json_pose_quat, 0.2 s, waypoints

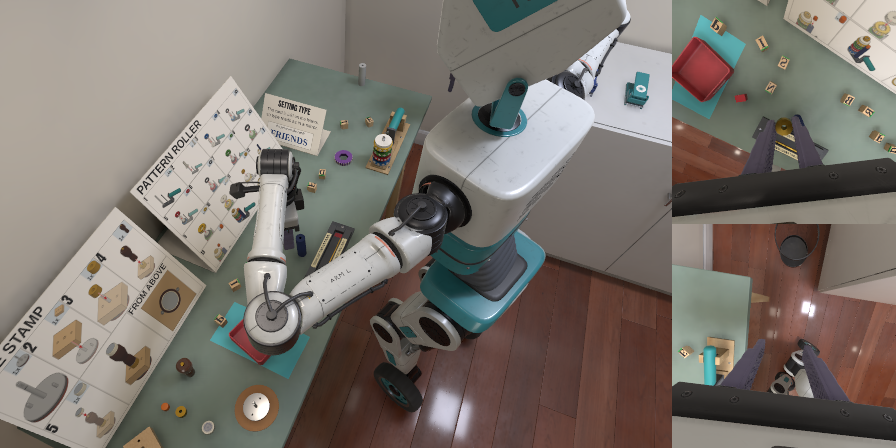R 325 -360 968, 0 0 -100, -92 -39 0, 62. L 317 348 954, 0 1 -100, 86 -51 0, 27. Base. Camera -157 666 1859, 39 -39 -83, -71 -70 0
{"right": {"position": [0.325, -0.360, 0.968], "rotation": [0.000, 0.833, -0.554, 0.001], "gripper": 0.062}, "left": {"position": [0.317, 0.348, 0.954], "rotation": [0.003, -0.868, -0.497, -0.002], "gripper": 0.027}, "base": [0.000, 0.000, 0.000]}

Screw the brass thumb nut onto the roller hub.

{"left": {"position": [0.331, 0.295, 0.957], "rotation": [0.000, -0.858, -0.513, 0.001], "gripper": 0.000}}
